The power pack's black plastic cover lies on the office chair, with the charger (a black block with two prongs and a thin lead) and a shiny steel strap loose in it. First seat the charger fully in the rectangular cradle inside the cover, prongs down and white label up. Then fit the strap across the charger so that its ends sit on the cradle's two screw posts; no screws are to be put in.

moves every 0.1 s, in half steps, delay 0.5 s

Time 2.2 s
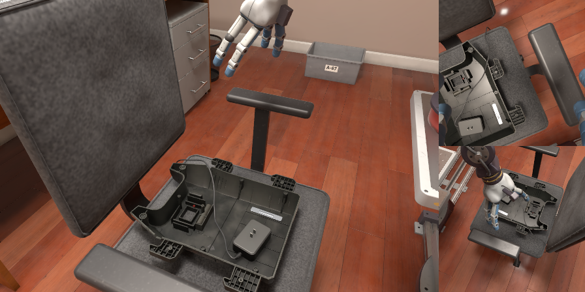C538 R518567415477595522573501569126t518427647i518573647m482573647r482427647e587434381

R476560410498486510500t500503501i500487501m500487501r500513501
R483554422501490508500t500496500i500500499m500500499r500500499
R490546439505492507500t500499499i500501499m500501499r500499499
R495542450509492505500t500500499i500505499m500505499r500495499
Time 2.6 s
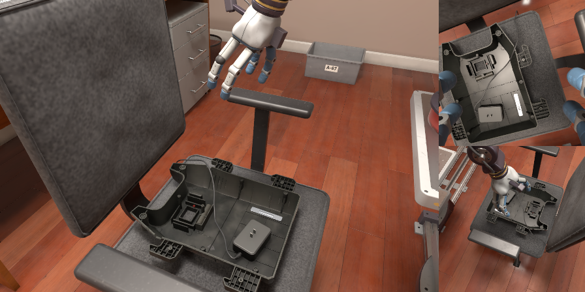C538 R512574401471595511566511575108t518438647i518562647m482562647r482438647e580437380

R501554452513490505500
R509570452520490506500
R518574461527490506500
R522562475526492504500
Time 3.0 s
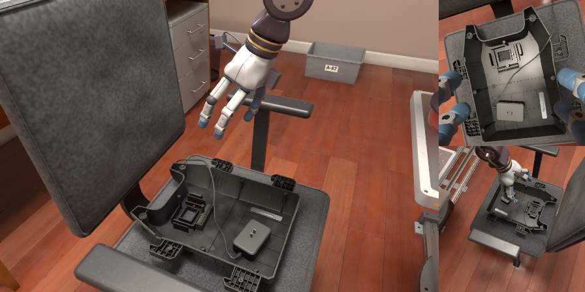C538 R506586383465593504556518581093t518443647i518553648m482553648r482447648e567443375

R519542487518494501500
hold
R502504499
R500500500500500500500
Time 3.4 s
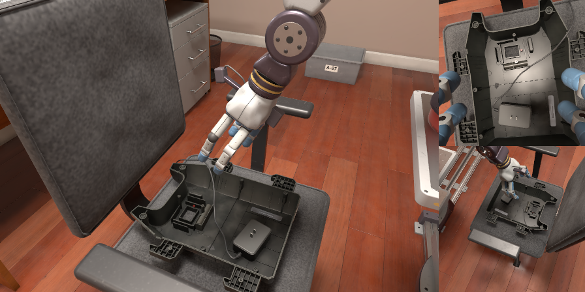C538 R505599372460591511550511586098t518443647i518556647m482556647r482444647e555451366

R500500500
hold
R500502500498500496500
R500510500496502491500
